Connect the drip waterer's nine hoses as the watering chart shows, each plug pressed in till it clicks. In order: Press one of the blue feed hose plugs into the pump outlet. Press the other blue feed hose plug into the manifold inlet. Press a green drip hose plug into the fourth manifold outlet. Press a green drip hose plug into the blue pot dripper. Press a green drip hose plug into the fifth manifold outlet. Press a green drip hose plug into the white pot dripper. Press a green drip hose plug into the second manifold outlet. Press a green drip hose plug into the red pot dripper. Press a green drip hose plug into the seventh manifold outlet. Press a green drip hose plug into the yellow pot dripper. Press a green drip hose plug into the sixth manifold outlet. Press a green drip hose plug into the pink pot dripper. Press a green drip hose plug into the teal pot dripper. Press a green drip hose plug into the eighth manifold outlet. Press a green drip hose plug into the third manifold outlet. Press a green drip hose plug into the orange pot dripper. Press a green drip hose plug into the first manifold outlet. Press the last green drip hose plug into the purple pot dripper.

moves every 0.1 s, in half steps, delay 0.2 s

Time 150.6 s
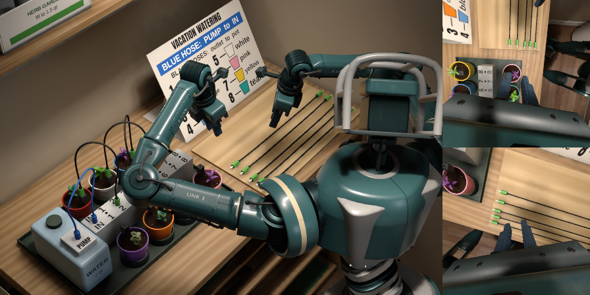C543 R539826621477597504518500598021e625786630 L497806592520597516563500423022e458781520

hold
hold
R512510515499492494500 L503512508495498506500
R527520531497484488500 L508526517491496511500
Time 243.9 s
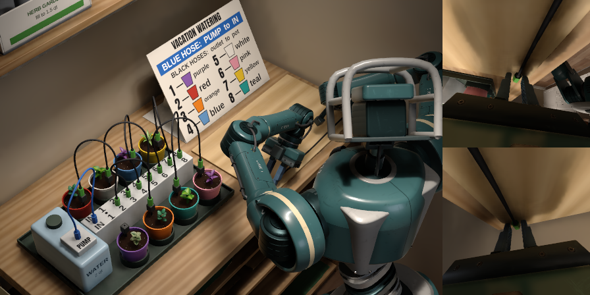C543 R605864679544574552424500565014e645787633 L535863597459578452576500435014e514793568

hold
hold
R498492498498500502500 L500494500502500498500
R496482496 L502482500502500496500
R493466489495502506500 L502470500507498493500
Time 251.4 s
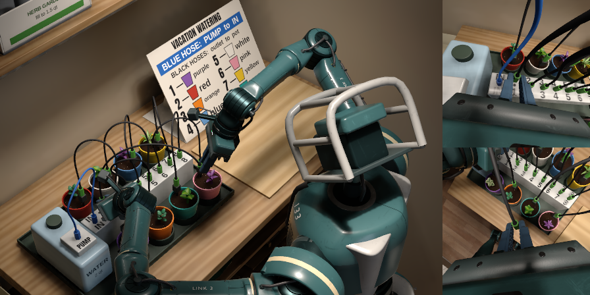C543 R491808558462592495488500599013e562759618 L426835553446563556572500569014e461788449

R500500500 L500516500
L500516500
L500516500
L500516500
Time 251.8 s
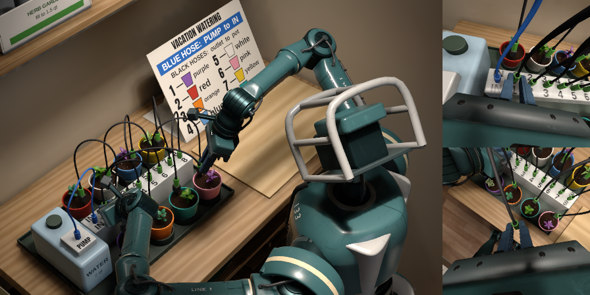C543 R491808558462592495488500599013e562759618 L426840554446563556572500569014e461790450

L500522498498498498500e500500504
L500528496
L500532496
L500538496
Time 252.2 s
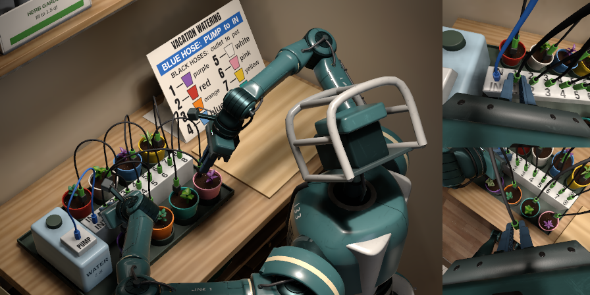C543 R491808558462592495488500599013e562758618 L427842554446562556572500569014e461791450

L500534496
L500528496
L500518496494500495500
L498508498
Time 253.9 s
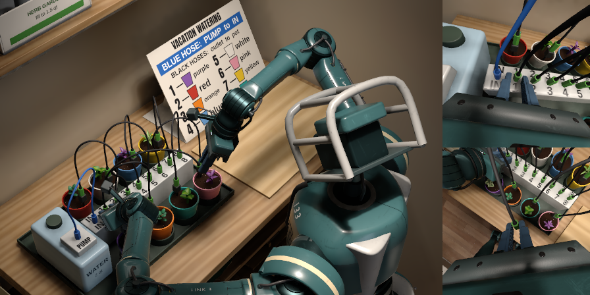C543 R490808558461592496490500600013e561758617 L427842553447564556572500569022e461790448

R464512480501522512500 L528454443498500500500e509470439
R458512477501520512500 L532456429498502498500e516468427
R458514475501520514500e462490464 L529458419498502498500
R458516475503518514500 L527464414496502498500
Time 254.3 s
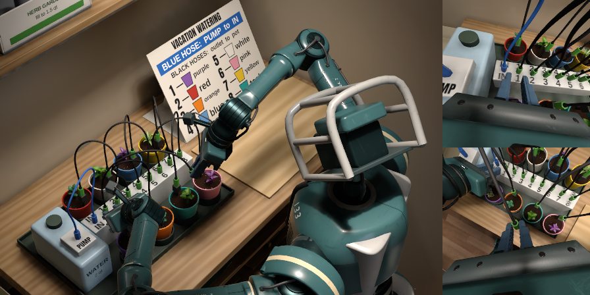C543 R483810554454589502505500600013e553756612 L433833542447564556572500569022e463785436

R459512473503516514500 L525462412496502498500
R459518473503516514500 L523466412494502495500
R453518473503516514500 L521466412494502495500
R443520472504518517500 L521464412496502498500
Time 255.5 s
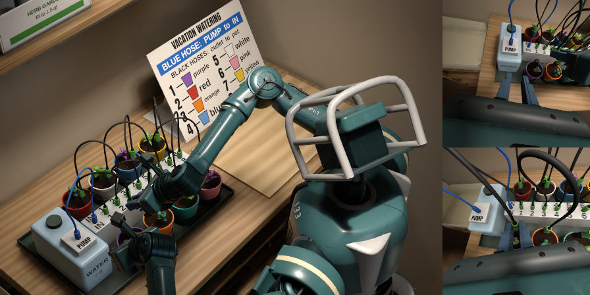C543 R444823540435569530542500591013e525763579 L445813499454570554576500565022e486784397

R492514501 L498498500500502500500
L500498500
R500504500
R500502500
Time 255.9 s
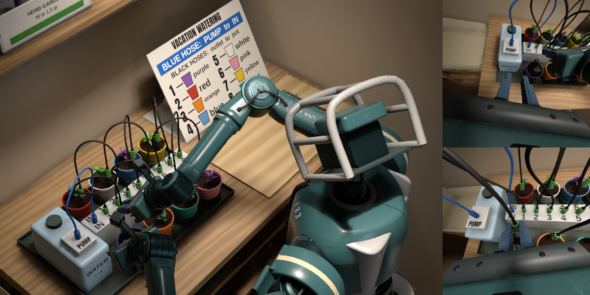C543 R441826540434568532543500590013e523766578 L445812499454570555577500564022e487784396

hold
hold
hold
R505518492
R507534487
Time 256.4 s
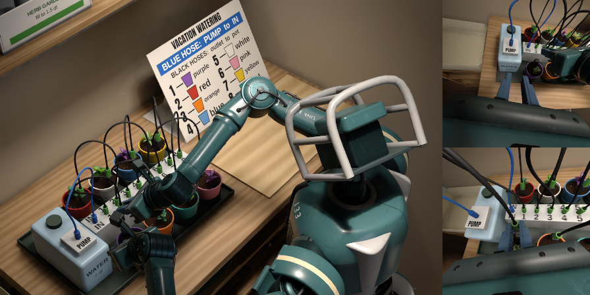C543 R441827540434568532543500590013e523766578 L445812499454570555577500564022e487784396

R505534490
R500524498
R500518500
R500516500
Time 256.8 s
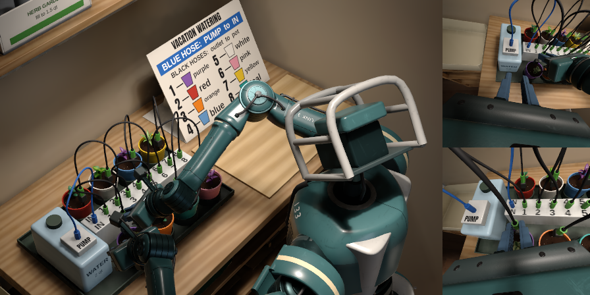C543 R442833538434568532543500590013e522769577 L445812499454570555577500564022e487784396

R500516498
R500516498
R502520500
R504526498498500498500
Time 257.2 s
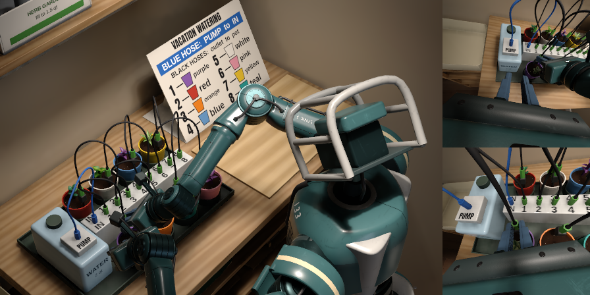C543 R442836538434568532543500590013e521771577 L445812499454570555577500564022e487784396

R504528498
R504532498
R504528498
hold
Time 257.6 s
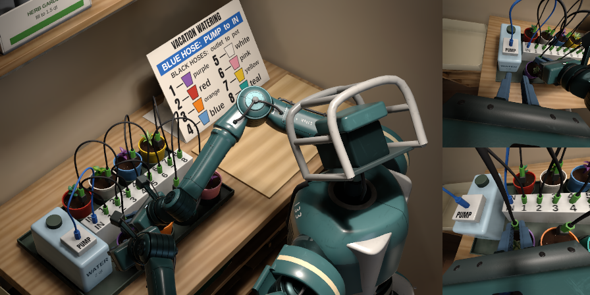C543 R442838538433567532543501590013e521773576 L445812499454570555577500564022e487784396

R502514498e500498496
R502502500
R502500500
hold
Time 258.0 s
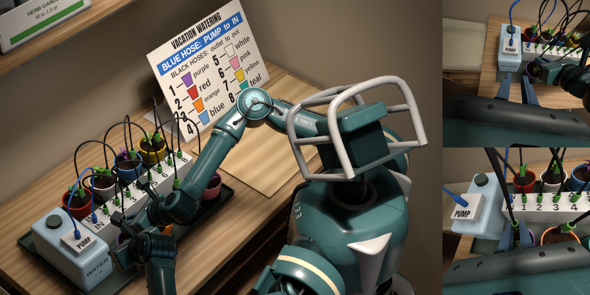C543 R442838538433567532543500590013e521772576 L445812499454570555577500564022e487784396

hold
hold
R500500500500500498520 L500502500500500500538
hold
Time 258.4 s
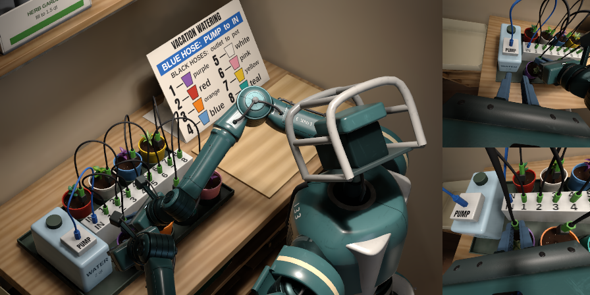C543 R442838538434568531543500590013e521771576 L445812499454570555577500564022e486784396

L500500500
R500500500
hold
hold
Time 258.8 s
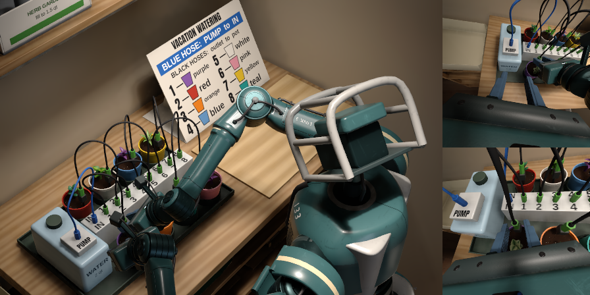C543 R442838538435569531543500590033e521771576 L445812499454570555577500564047e486784396

hold
R500498500 L500498500
R502496498 L500492500
R508484497 L498480498
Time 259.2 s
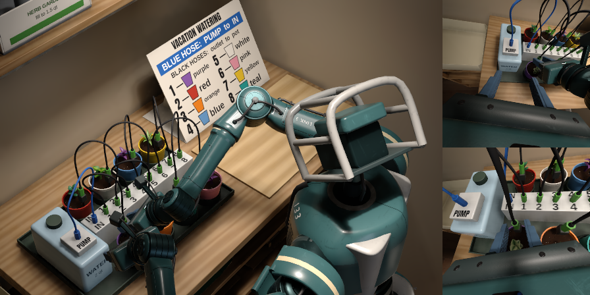C543 R442838538435569531543500590033e521771576 L445812499454570555577500564060e486784396

R513470495 L498466496
R515448496 L496452496498500498500
R517428496 L496442496e495478508
R518414498 L494442495498500498500e495474510
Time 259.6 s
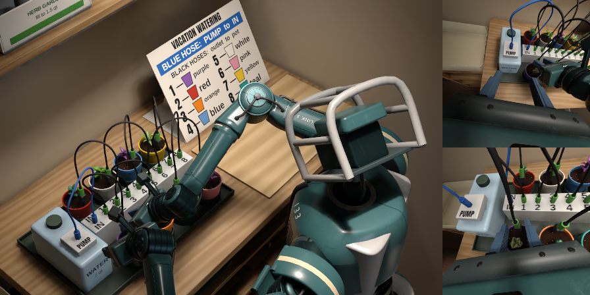C543 R445829537435569531543500590033e523767577 L444803498455571554577500564060e486782397

R518406500498500498500 L495446493496500498500
R518402500498500496500 L495450493494500495500
R518400502496500496500 L495456493494500495500
R520402504497500494500 L493460491494500495500
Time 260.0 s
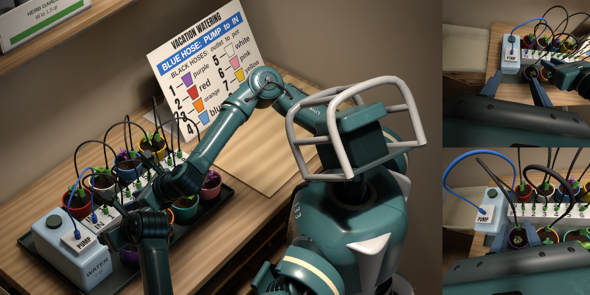C543 R448811537436570531543500590033e528757580 L443792497456573553577500564060e484777399

R522404504497500492500 L493462491494500495500
R528406505495502489500 L493464491493500493500
R536412506494502485500 L491466491491500493500
R540430504492500483500 L491470491489500493500
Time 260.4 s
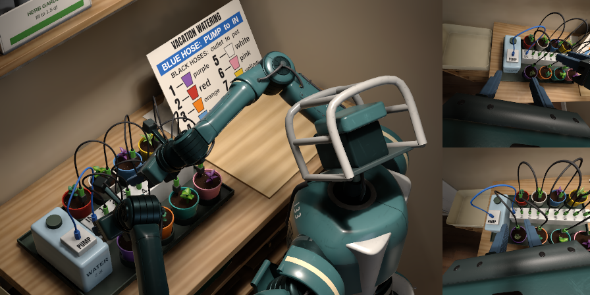C543 R454787538441576528543500590033e534748582 L441783494460578548577499564060e482773403

R536452504492500485500 L493478493491500493500
R522476502495500491500 L496488496494500495500
L498496498
hold
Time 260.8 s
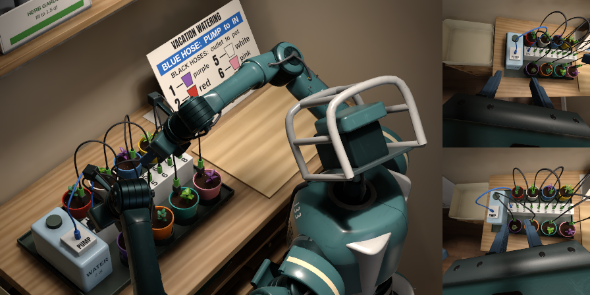C543 R461779539448582524543500590033e538744583 L440779493464582544577500564060e480770406

hold
hold
hold
hold
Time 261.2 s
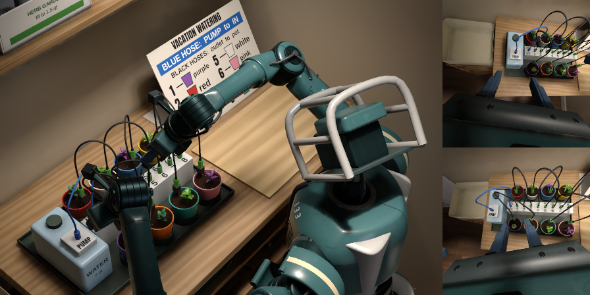C543 R461779539448582524543500590033e538744583 L440779493464582544577500564060e480769407

hold
hold
hold
hold
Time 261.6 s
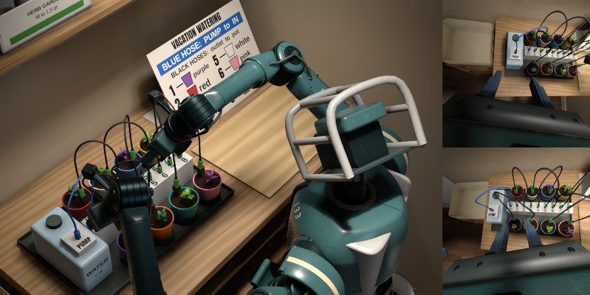C543 R461779539448582524543500590033e538744583 L440779493464582544577500564060e480769407

done
